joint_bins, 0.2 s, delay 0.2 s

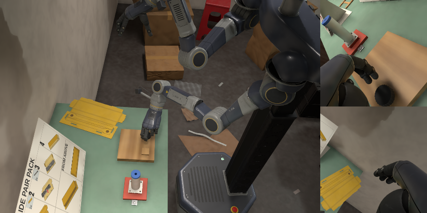R joints -34 75 27 91 -41 -115 -17, 541 -117 519, 0 0 -100, 100 0 0, 96, tips 15 -12 123, 21 106 124, 4 106 125, -13 107 122, -28 104 102. L joints -29 33 -21 50 -23 -96 113, 481 28 61, 0 0 -100, -39 -92 0, 52, tips 15 -13 125, 24 -80 126, 7 -80 125, -10 -41 66, -21 -39 60. Torso joints 739. Base. Camera 546 842 1173, -9 -66 -75, -100 6 7

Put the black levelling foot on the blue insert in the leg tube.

128 128 128 128 128 128 128 255 128 128 128 128 128 128 128 128 128 128 128 128 128 128 128 127 128 128 123 128 132 130 80 128 129 128 128 128 128 128 128 128 128 128 128 128 128 128 128 128 128 128
